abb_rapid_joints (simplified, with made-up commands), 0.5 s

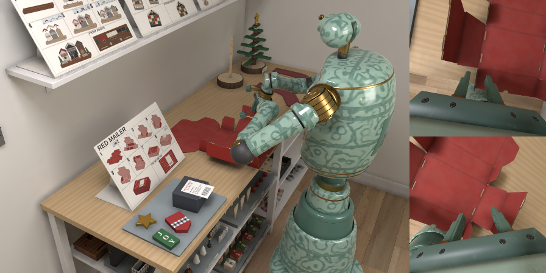R joints 45 25 -55 118 81 -133 70, 441 -106 142, 33 1 -94, 64 -74 21, 58. L joints 54 36 -79 132 79 -125 130, 359 123 118, 33 3 -94, 1 -100 -3, 33. Torso joints 357. Base. Camera -249 1543 1143, 43 -73 -54, -86 -51 1
T_ROB_R: MoveAbsJ [45.1,25.5,-55.3,117.5,81.2,-132.8,69.7], v10, fine, tool0;
T_ROB_R: g_MoveTo 57.8;
T_ROB_L: MoveAbsJ [54.2,36.2,-79.3,131.6,79.4,-125.3,129.7], v10, fine, tool0;
T_ROB_L: g_MoveTo 33.0;
Set_torso [357.1];
Set_base [0.0,0.0,0.0];

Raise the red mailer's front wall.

T_ROB_R: MoveAbsJ [43.7,25.4,-54.9,118.0,79.5,-132.0,62.8], v20, fine, tool0;
T_ROB_L: MoveAbsJ [52.2,36.2,-81.7,133.7,76.7,-127.0,132.9], v50, fine, tool0;
Set_torso [357.9];
